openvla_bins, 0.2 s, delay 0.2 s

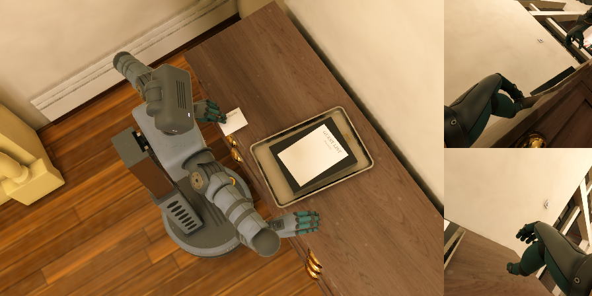R 289 240 1825, 85 6 53, 51 -37 -78, 62, tips 14 9 124, 21 85 125, 4 86 126, -12 86 121, -27 87 110. L 3 -107 2085, 92 28 28, -34 22 91, 0, tips 15 -40 123, 23 -51 125, 7 -53 125, -10 -41 57, -22 -41 52. Camera 1963, -12 -32 -94

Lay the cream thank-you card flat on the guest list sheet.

128 128 128 128 128 128 165 128 128 128 128 128 128 128 128 128 128 128 128 128 128 128 150 132 107 127 132 125 0 128 128 128 128 128 128 128 128 128 128 126 127 128 128 128
